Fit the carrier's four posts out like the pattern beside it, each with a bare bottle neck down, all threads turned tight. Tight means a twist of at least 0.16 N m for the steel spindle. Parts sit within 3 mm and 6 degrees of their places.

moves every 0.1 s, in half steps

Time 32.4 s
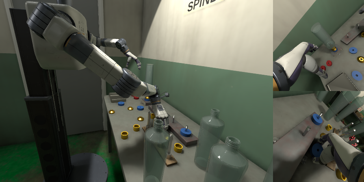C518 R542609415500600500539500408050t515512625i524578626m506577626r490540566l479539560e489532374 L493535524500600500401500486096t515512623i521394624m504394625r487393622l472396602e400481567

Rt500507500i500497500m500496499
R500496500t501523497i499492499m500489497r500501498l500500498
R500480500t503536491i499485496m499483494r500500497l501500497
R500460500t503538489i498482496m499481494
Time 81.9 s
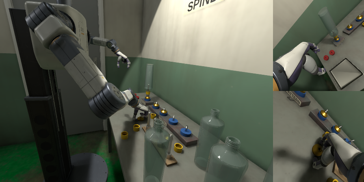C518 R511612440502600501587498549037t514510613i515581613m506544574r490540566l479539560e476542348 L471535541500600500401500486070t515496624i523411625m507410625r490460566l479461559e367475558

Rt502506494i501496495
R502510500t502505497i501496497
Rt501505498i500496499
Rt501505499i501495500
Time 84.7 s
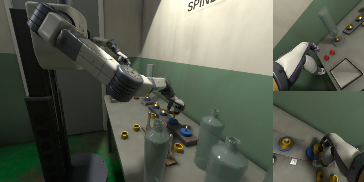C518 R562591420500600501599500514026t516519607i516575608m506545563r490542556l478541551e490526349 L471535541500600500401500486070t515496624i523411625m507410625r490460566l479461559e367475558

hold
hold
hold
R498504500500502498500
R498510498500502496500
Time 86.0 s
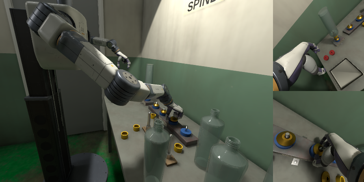C518 R562601420502600501599498513026t516519607i516575608m506545562r490542556l478541551e488531352 L471535541500600500401500486070t515496624i523411625m507410625r490460566l479461559e367475558

R498508502
hold
R498506502
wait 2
R498504502t500508498i501492498m500500501
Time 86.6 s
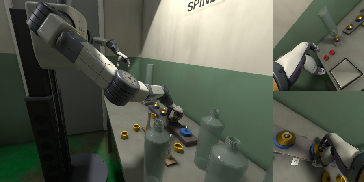C518 R562601420502600501599498513026t517519607i516575608m506546562r490542556l478541551e487531352 L471535541500600500401500486070t515496624i523411625m507410625r490460566l479461559e367474558

R498500502t499500500i500499500
R498498502t499498501i500502500
R498494502t499495503i499504501
R498492502t499492508i499510510m500499503r500499502l500499502
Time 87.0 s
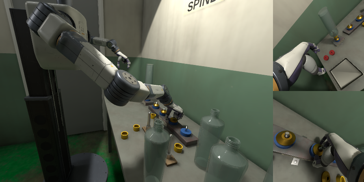C518 R562600420502600501599498513031t516516609i516578609m506546562r490542556l478541551e487531352 L471535541500600500401500486070t515496624i523411625m507410625r490460566l479461559e367475558

R500486502t499488515i499514518m500499505r501497503l500499504
R500472500t499488514i500509514m500498509r500499506l500499503e508484490
R502456500t502493509m500500507l501499505e510478484
R500438498t500497503i500501501m500500506r500500503l501499504e512472478
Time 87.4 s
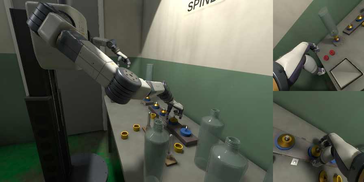C518 R562595420502600501599498514049t516503624i515589625m506544571r490540562l478540556e489529350 L471535541500600500401500486070t515496624i523411625m507410625r490460566l479461559e367474558

R498430498t501499501m500500504r500500502l501499504
R494438494500506500500r500500502
R490458492500512500500t499499499r500500502
R486488486500518502500r500500502
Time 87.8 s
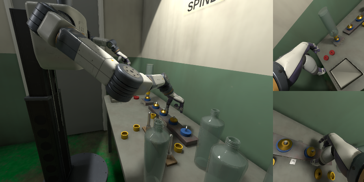C518 R560584419502600501600498509050t516502625i515592625m506544574r490540564l479539559e490525347 L471535541500600500401500486070t515496624i523411625m507410625r490460566l479461559e367475558

R482510482500524502500r500500502
R476526474500534500500
R471532465500544500500
R465538457500556500500e480530506
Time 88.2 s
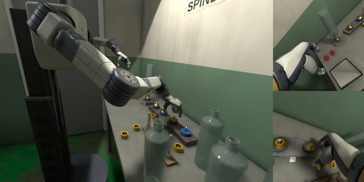C518 R556589413502600501599498485051t515502624i515592625m506544574r490540566l479539559e487529346 L471535541500600500401500486070t515496624i523411625m507410625r490460566l479461559e367475558

R463542453500566500500e480530512
R463544449498572500500
R469540447498572502500
R475534448498572502500
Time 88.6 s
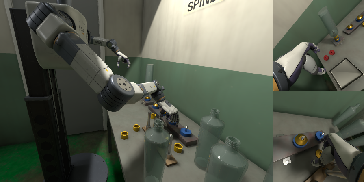C518 R550596404502600500582498443051t515502624i515592625m506544574r490540566l479539559e483535348 L471535541500600500401500486070t515496624i523411625m507410625r490460566l479461559e367474558

R481530450498572500500
R487526454498568500500
R493520458498560500500e499512528
R499512468500548500500e504504522
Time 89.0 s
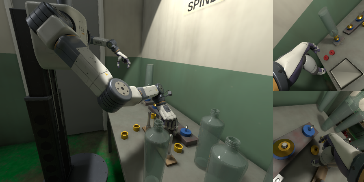C518 R547601395501600498552498414051t515502624i515592625m506544574r490540566l479539559e481539354 L471535541500600500401500486070t515496624i523411625m507410625r490460566l479461559e367474558

R500510474500536500500
R502516484500524500500
R500526490
R500520496498504500500
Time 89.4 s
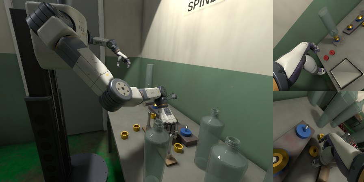C518 R547604392501600498539498408051t515502624i515592625m506544574r490540566l479539559e481540357 L471535541500600500401500486070t515496624i523411625m507410625r490460566l479461559e367474558

R500510500
R500502502500500500500
hold
hold
R500516500t500504497i500495495
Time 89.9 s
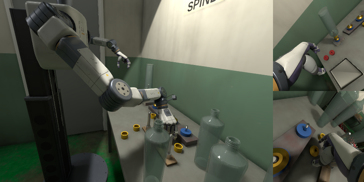C518 R547605392501600498539498408051t515502624i515592625m506544574r490540566l479539559e481540358 L471535541500600500401500486070t515496624i523411625m507410625r490460566l479461559e367474558

R500530500t500506493
R500538500t500506493i500495493
R500532500t500503494i500496492
R500528500t500506491i500496493
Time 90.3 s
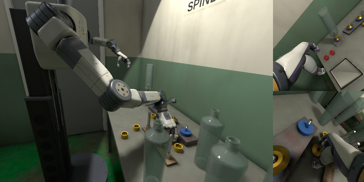C518 R547611392501600498539498408040t515509617i515584618m506544574r490540566l479539559e480542360 L471535541500600500401500486070t515496624i523411625m507410625r490460566l479461559e367474558

R500522500t500506491i500496492
R500518498t502506493i501496493
R500512498t501505496i501495495
R500508500t501505498i501495498
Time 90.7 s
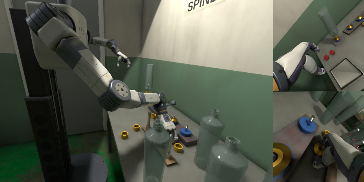C518 R547613392501600498539498408030t515516607i516579608m506544574r490540566l479539559e480542361 L471535541500600500401500486070t515496624i523411625m507410625r490460566l479461559e367474558

Rt501505499i500500499
Rt501505500i500501500
Rt500502500i500498500
Rt501507498i501492498m500500498r500500498l500500498
Rt501512497i502487496m500500497r500500497
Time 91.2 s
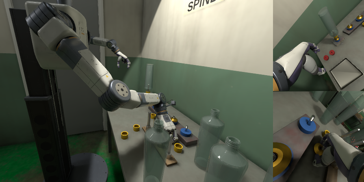C518 R547614392501600498539498408026t516520606i516577608m506544572r490540565l479539558e480542361 L471535541500600500401500486070t515496624i523411625m507410625r490460566l479461559e367474558

Rt501513496i502486495m500500497l501500497
Rt501514496i502486495m500500497r500500497
Ri502486496m500500497r500500497l501501497
Rm500500497
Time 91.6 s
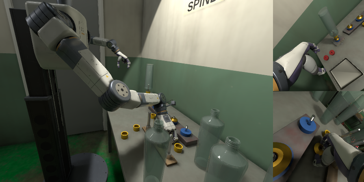C518 R547614392501600498539498408025t516520606i516577607m506544569r490540561l479540555e480542361 L471535541500600500401500486070t515496624i523411625m507410625r490460566l479461559e367474558

Rm500500497r500500497l500500498
Rm500500497r500501497l500500498
R500498498
R500484498m500500497r500501498l500501498
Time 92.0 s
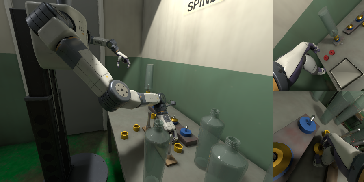C518 R547614392501600498539498408025t516520606i516576607m506544565r490541558l479540553e480542361 L471535541500600500401500486070t515496624i523411625m507410625r490460566l479461559e367474558

R502468496
R506458494500496500500m500501498r500501498
R508458488500490500500e509484466
R514452480500480500500t502514496l500501499
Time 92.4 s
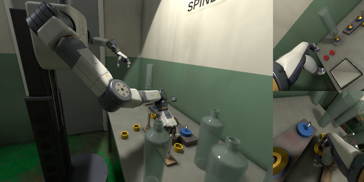C518 R548607391501600498542498409025t516520607i516576607m506545563r490542556l478541552e480541358 L471535541500600500401500486070t515496624i523411625m507410625r490460566l479461559e367474558

R524442472500472500500r499501499
R542430475502460500500
R558426483502452500500
R572432499502450500500
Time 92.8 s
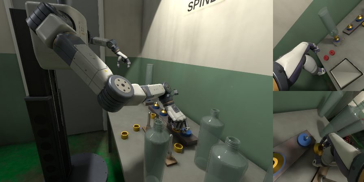C518 R557594387501600499564499423026t517520607i516576607m506545563r490542556l478542551e483535347 L471535541500600500401500486070t515496624i523411625m507410625r490460566l479461559e367475558

R576448517502454500500
R567466529502462500500e530468513
R553482531500472500500e526476520
R534502523500482500500
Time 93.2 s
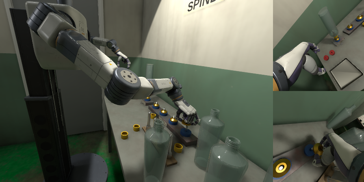C518 R569588392501600500580499440026t517520607i516576607m506545563r490542556l478542551e488529348 L471535541500600500401500486070t515496624i523411625m507410625r490460566l479461559e367474558

R518514514
R508516506
hold
R500500500500500498500
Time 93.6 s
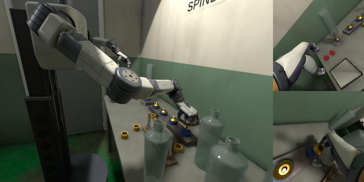C518 R570591393501600500581500442026t517520607i516576607m506545563r490542556l478542551e489529351 L471535541500600500401500486070t515496624i523411625m507410625r490460566l479461559e367475558

hold
hold
hold
R500506500
R500514500
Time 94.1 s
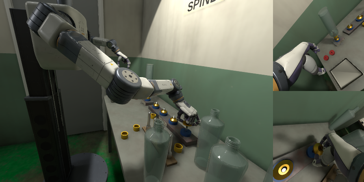C518 R570591393501600500582499442026t517520607i516576607m506545563r490542556l478542551e489529351 L471535541500600500401500486070t515496624i523411625m507410625r490460566l479461559e367475558

R500520500
R500520500
R500524500
R498528500
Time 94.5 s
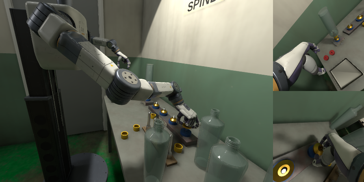C518 R570594393501600500582499442026t517520607i516576607m506545563r490542556l478542551e488531352 L471535541500600500401500486070t515496624i523411625m507410625r490460566l479461559e367475558

R498532500
R500532500
R500524502
R500516500
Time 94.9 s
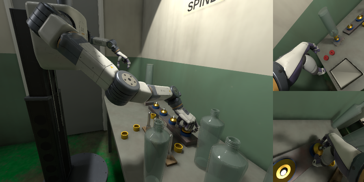C518 R570601393501600500581499442026t517520607i516576607m506545562r490542556l478542551e487532354 L471535541500600500401500486070t515496624i523411625m507410625r490460566l479461559e367475558

Rt501515495r500501500
hold
R500502502
hold
hold
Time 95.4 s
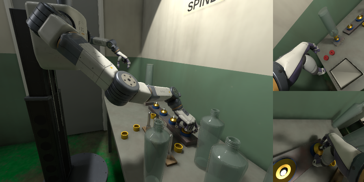C518 R570602393501600500582499442026t517520607i516576607m506545563r490543556l478542551e487533355 L471535541500600500401500486070t515496624i523411625m507410625r490460566l479461559e367475558

R500500502t500508498i501493499 L508500488500504500500t500487500i500511500m500512500
R500498502t500499500i500499500 L516502474500506500500
R502494500t499498501i500502500 L525508458500510500500t500488500i500511500m500512500
R502492500t499495502i499504503 L529516447500514500500t500490500i500511500m500511500
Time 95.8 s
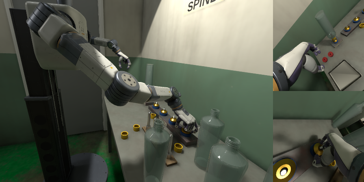C518 R570601393501600500582499442028t516518607i516578608m506545563r490543556l478542551e487533355 L474536536500600500400500491046t515483624i523422626m507423625r490460566l479461559e371475560

R500488500t498492508i499505509m500500502r500499502l500499501 L539528427500518500500t500492500i500505500m500505500
R500484502t499490509i500505509m500501505r500500504l501497503 L550536405500524498500t500498500i500506500m500505500
R500474500t500494506i500504505m500499507r500499503l501498505 L560542387498528498500t500497500m500503500
R502460500t500498502m500500507r500498506l501499503e508482482 L564544377498530498500i500503499m500503499
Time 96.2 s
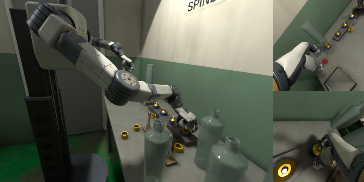C518 R570598393501600500582499442040t515509616i515584617m506545569r490542560l479539555e487532354 L484542518501600499400501506033t515478624i523429626m507429625r490460566l479461559e388479566

R502434498m500499505r500498505l500500502 L562542373500532500500t501489498i500506499m500506498r500500498l500499498
R498414498500498502500m500499504r500500503l500500502 L558540369500532498500t500497500i500502500m500502500r499500500l500499500
R494404494500496502500m500499503r500500502 L556540369500532498500t500501500i500499500m500499500r500500501l500500501e656542485
R488408492500494502500r500500502 L554540369498532498500m500497501l500500501
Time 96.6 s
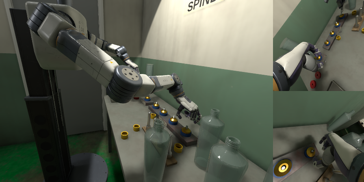C518 R570582393501600500582499443039t515510616i515585616m506544574r490541564l478539557e489527348 L495550493501600499404501527028t515474624i523431625m507431625r490460566l479461559e417488567

R482432486500492500500l501500502 L554536367500532498500i500498500
R476454482500490500500r500500502 L550536365500532498500
R468470477500488500500 L548534363500532498500
R460474473500484502500l500500501 L546534363498532498500e623538422
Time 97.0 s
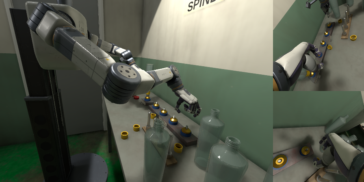C518 R566573390501600500585499448039t515510616i515585616m506544574r490541566l479539558e488524340 L504556472502600499410502544031t515476624i523430625m507430625r490460566l478461559e444496557

R445470461500478502500l500500501 L545532361498534498500
R431464451500472502500e454474403 L542530363498534498500
R413454438500466500500e438460383 L539530361500534498500
R401448432500460500500 L537528361500532498500
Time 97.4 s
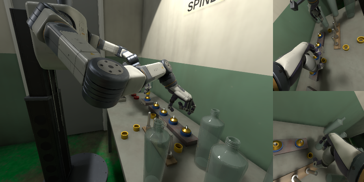C518 R551566380501600500594499466039t515510616i515585616m506544574r490541566l479539559e480520323 L513563442502600498424503565031t515476624i523430625m507430625r490460566l478461559e465502540

R393444428500458502500 L532524365498530498500
R395444426500458502500 L528522376498528498500
R397446428500458502500 L522518400498524498500e548506415
R403448432502460502500 L515514424500518498500
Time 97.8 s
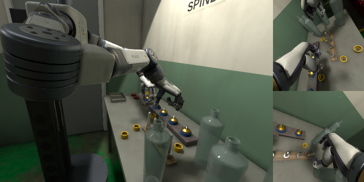C518 R532556366501600499600499493040t515510616i515585616m506544574r490541566l479539559e462507301 L518567420502600497436503577031t515476624i523430625m507430625r490460566l478461559e478506521

R415454442502464502500 L513510442498514498500
R429462453502472502500 L509512448498512500500
R449474465500478502500 L511530454500512500500
R462486473500484502500 L509550456500510500500
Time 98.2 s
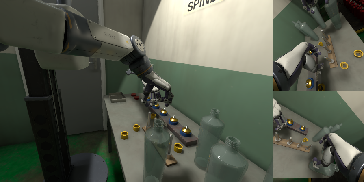C518 R519549357500600500599500510040t515510616i515585616m506544574r490541566l479539559e445490290 L520571411502600497443503582031t515476624i523430625m507430625r490460566l478461559e482506511

R478508482 L507578468500508500500
R488526490500494500500 L504590482e493546468
R494526496 L502588494e488542478
L502568500
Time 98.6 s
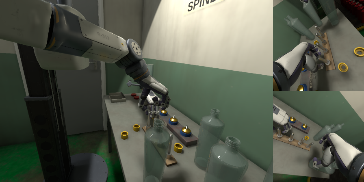C518 R517552355500600500599500514040t515510616i515585616m506544574r490541566l479539559e441486288 L521587407502600497445504583031t515476624i523430625m507430625r490460566l478461559e481514504

R500502500 L500540500
hold
L500502500
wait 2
Lt500495500i500504500m500505500
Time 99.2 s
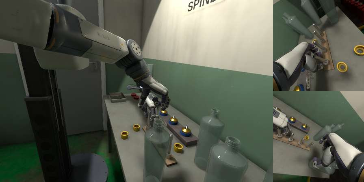C518 R517552355500600500599500514040t515510616i515585616m506544574r490541566l479539559e441486288 L521590407502600497445504583031t515476624i523430625m507430625r490460566l478461559e480517503

L498500500
Lt500495500i500504500m500505500
Lt500496500i500504500m500505500
Lt500496500i500504500m500505500
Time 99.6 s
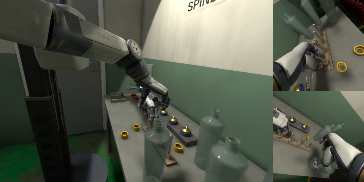C518 R517552355500600500599500514040t515510616i515585616m506544574r490541566l479539559e441486288 L521590407502600497445504583020t515471624i523435625m507436625r490460566l478461559e480517503

Li500504500m500505500
Lt500496500i500504500m500505500
Lt500496500i500504500m500505500
Lt500496500i500504500m500505500
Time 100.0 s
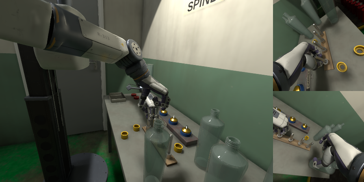C518 R517552355500600500599500514040t515510616i515585616m506544574r490541566l479539559e441486289 L521590407502600497445504583012t515467624i523440625m507442626r490460566l478461559e480517503

Lt500501500i500505500m500500499
L500500498i500505500m500500499
L500490498t500496499i500501500m500503499
L500470500t501490498i500501499m499505499r500500498l501500499
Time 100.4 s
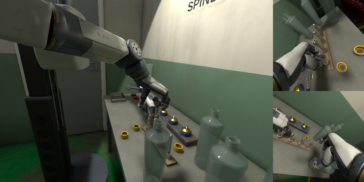C518 R517552355500600500599500514040t515510616i515585616m506544574r490541566l479539559e441486288 L521590407502600497445504583011t515469625i524443626m507442625r490460566l478461559e480517503

L500442502500498498500t501488497i499501499m499506499r500500497l501500497
L502418502500496498500i499503498
L506410504500490498500i499506498m500505498r500500497e512456520
L510418510500480500500t500490497i499507497m500506497r500500497l500500498e510462518
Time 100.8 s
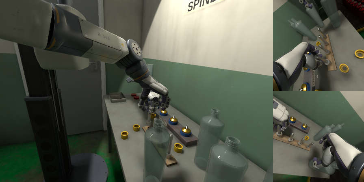C518 R517552356500600500599500514040t515510616i515585616m506544574r490541566l479539559e441486288 L521577408503600497443504582008t516465624i524441625m506444626r490460563l479460557e482511506

L512442516500474500500t500489497l500500498
L514468516500472502500r500500497l500500498
L514486518500468502500r500500497l500499498
L516494520500462500500t501488496l500499498
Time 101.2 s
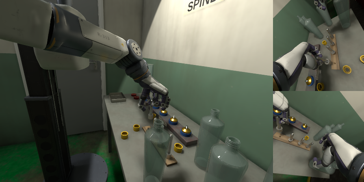C518 R517552355500600500599500514040t515510616i515585616m506544574r490541566l479539559e441486288 L524569411503600497429504570007t515466625i524442625m506444626r490460560l479460554e482509508

L520496526500454500500r500499497l500499498
L525494530500446500500
L529494537500436500500
L531492539500430498500r499499499l500499499e498516484
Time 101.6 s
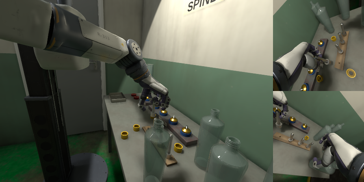C518 R517552355500600500599500514040t515510616i515585616m506544574r490541566l479539559e441486288 L527569415503600498412504547007t516465624i524442625m506444626r490459557l478459552e481513508

L531492541500428498500e500512478
L533490541500426500500e502510474
L533492541500426500500t500489496r500498499l500500499e505510466
L533492543500426500500e507510460
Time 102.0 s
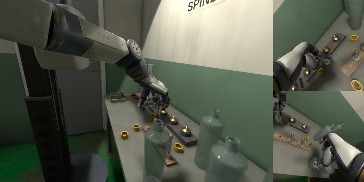C518 R517552355500600500599500514040t515510616i515585616m506544574r490541566l479539559e441486289 L534567424504600499400504496007t515465624i524442625m506444626r490458556l478458551e481516503

L533492541502426500500e507508456
L533492541502426500500e507506454
L533492541502426500500e507502450
L533492541500426500500e507500450
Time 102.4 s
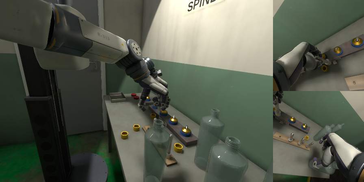C518 R517552355500600500599500514040t515510616i515585616m506544574r490541566l479539559e441486288 L541566432504600502413504450007t515465624i524442625m506444626r490457556l478458551e482517495

L533492541500428500500e507498448
L533492541500428500500e509492446
L531492541500430500500e515474450
L529492539500434500500e521458452
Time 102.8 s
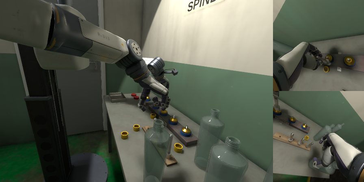C518 R517552355500600500599500514040t515510616i515585616m506544574r490541566l479539559e441486288 L547565440502600503446503416007t515465624i524442625m506444626r490457556l478458551e484515486

L525492532502444500500e519454456
L522492526502454500500e513460462
L516498518500464500500e509468468
L512504516500472500500e506474474
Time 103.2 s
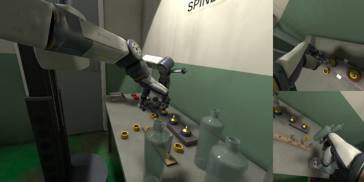C518 R517552355500600500599500514040t515510616i515585616m506544574r490541566l479539559e441486289 L551564445501600504475504403007t515465624i524442625m506444626r490457556l478458551e487508478

L510516512500480500500e502486476
L506532508500488500500e498502476
L504536504500494500500
L500524500
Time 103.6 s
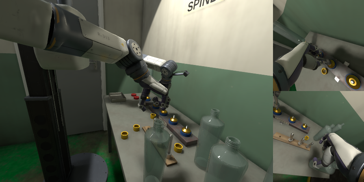C518 R517552356500600500599500514040t515510616i515585616m506544574r490541566l479539559e441486289 L552569447501600504485504401007t515465624i524442625m506444626r490457556l478458551e486507474

hold
L498498500500500498500
L500498500
hold
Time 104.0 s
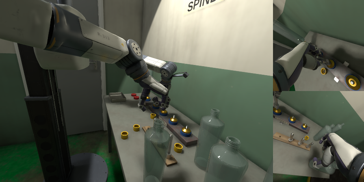C518 R517552355500600500599500514040t515510616i515585616m506544574r490541566l479539559e441486289 L552570447501600504486504401007t515465624i524442625m506444626r490457556l478458551e486508474

Li498507498m500505498
hold
L498494500
L498490498
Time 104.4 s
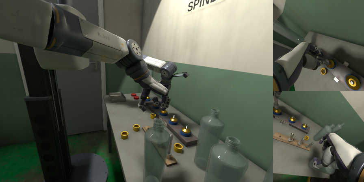C518 R517552355500600500599500514040t515510616i515585616m506544574r490541566l479539559e441486289 L552570447501600504485504401007t515466624i524442625m506444626r490457556l478458551e486508474

L498496498
L498508498
L498516500
L500520500
